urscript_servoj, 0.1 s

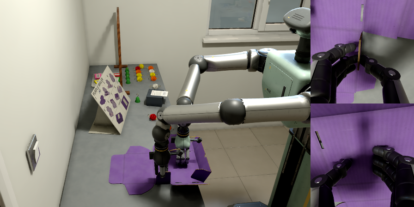R joints 86 16 -110 85 -68 -2 74, 525 -64 20, 0 0 -100, 8 100 0, 40, tips 0 -29 145, 23 27 147, 0 28 147, -23 27 147. L joints 91 3 -122 49 -68 23 47, 648 94 63, -4 1 -100, 5 100 0, 0, tips 0 3 143, 23 -20 146, 0 -12 145, -23 -20 146. Torso joints 758. Base. Camera 804 1051 981, -11 -86 -49, -99 12 1
servoj([1.4932, 0.2739, -1.9190, 1.4842, -1.1931, -0.0422, 1.2926]) # right
rq_move(175) # right
set_thumb([0.000, -0.029, 0.145]) # right
set_index([0.023, 0.027, 0.147]) # right
set_middle([0.000, 0.028, 0.147]) # right
set_ring([-0.023, 0.027, 0.147]) # right
servoj([1.5961, 0.0462, -2.1284, 0.8575, -1.1805, 0.4005, 0.8194]) # left
rq_move(255) # left
set_thumb([0.000, 0.003, 0.143]) # left
set_index([0.023, -0.020, 0.146]) # left
set_middle([0.000, -0.012, 0.145]) # left
set_ring([-0.023, -0.020, 0.146]) # left
set_torso([0.758])
set_base([0.000, 0.000, 0.0000])

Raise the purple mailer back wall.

servoj([1.4788, 0.2627, -1.9314, 1.4593, -1.1869, -0.0430, 1.2822]) # right
rq_move(177) # right
set_thumb([0.000, -0.028, 0.146]) # right
set_index([0.023, 0.030, 0.147]) # right
set_ring([-0.023, 0.028, 0.148]) # right
servoj([1.6150, 0.0995, -2.0876, 0.9721, -1.1854, 0.3399, 0.8662]) # left
set_thumb([0.000, -0.009, 0.136]) # left
set_index([0.023, -0.020, 0.147]) # left
set_middle([0.000, 0.001, 0.140]) # left
set_ring([-0.023, -0.019, 0.146]) # left
set_torso([0.757])
set_base([0.000, 0.000, 0.0002])
